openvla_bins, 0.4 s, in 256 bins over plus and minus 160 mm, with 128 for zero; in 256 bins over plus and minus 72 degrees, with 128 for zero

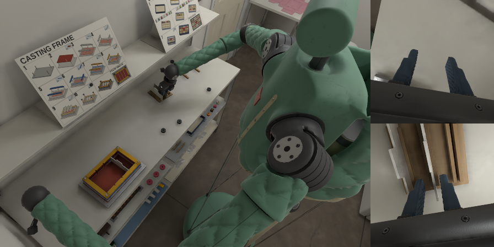R -137 -203 1638, -28 46 84, 68 -52 51, 25. L -532 387 1017, -11 62 77, -94 -33 13, 46. Base. Camera 2027, 12 -62 -78

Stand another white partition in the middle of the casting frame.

115 118 135 128 128 128 51 128 128 128 128 128 128 106 128 128 128
